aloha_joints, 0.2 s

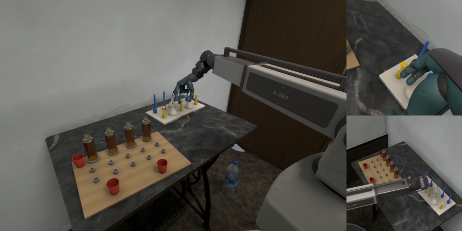R joints 6 91 170 36 -81 -43, 714 62 143, -27 19 -94, 74 67 -8, 55, tips 15 13 122, 24 85 123, 6 81 123, -8 31 78, -18 32 70. Torso joints 561. Base. Camera -5 488 499, 78 -40 -48, -45 -89 1
[0.096, 1.592, 0.170, 0.624, -1.419, -0.757, 0.59, 0.015, 0.013, 0.122, 0.024, 0.085, 0.123, 0.006, 0.081, 0.123, -0.008, 0.031, 0.078, -0.018, 0.032, 0.070, 0.561, 0.000, 0.000, 0.000]

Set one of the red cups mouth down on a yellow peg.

[0.058, 1.567, 0.149, 0.672, -1.460, -0.765, 0.62, 0.015, 0.009, 0.122, 0.024, 0.083, 0.123, 0.006, 0.080, 0.123, -0.009, 0.031, 0.078, -0.018, 0.032, 0.070, 0.561, 0.000, 0.000, 0.000]
